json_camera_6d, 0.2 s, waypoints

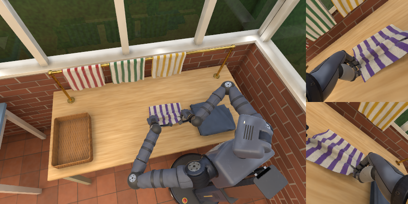R 222 125 1332, -13 46 88, -21 -88 43, 0, tips 13 37 125, 17 52 126, 5 48 125, -13 47 122, -27 49 109. L 18 163 1306, 4 43 90, 22 87 -43, 3, tips 15 -38 124, 22 -57 126, 4 -56 125, -12 -56 122, -28 -58 110. Base. Camera 1273, 3 -50 -87
{"right": {"position": [0.222, 0.125, 1.332], "rotation": [-0.969, 0.131, -0.211, -0.212, -0.878, 0.429], "gripper": 0.000, "thumb": [0.013, 0.037, 0.125], "index": [0.017, 0.052, 0.126], "middle": [0.005, 0.048, 0.125], "ring": [-0.013, 0.047, 0.122], "little": [-0.027, 0.049, 0.109]}, "left": {"position": [0.018, 0.163, 1.306], "rotation": [0.975, -0.215, 0.056, 0.217, 0.875, -0.433], "gripper": 0.003, "thumb": [0.015, -0.038, 0.124], "index": [0.022, -0.057, 0.126], "middle": [0.004, -0.056, 0.125], "ring": [-0.012, -0.056, 0.122], "little": [-0.028, -0.058, 0.110]}, "base": [0.000, 0.000, 0.000]}

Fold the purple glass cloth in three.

{"right": {"position": [0.222, 0.125, 1.332], "rotation": [-0.969, 0.128, -0.214, -0.213, -0.872, 0.442], "gripper": 0.000, "thumb": [0.017, 0.061, 0.115], "index": [0.019, 0.037, 0.120], "middle": [0.005, 0.042, 0.122], "ring": [-0.013, 0.047, 0.122], "little": [-0.027, 0.049, 0.109]}, "left": {"position": [0.023, 0.167, 1.313], "rotation": [0.974, -0.219, 0.050, 0.218, 0.868, -0.446], "gripper": 0.029, "thumb": [0.015, -0.025, 0.124], "index": [0.022, -0.070, 0.126], "middle": [0.004, -0.067, 0.125], "ring": [-0.012, -0.069, 0.122], "little": [-0.027, -0.071, 0.109]}, "base": [0.000, 0.000, 0.000]}
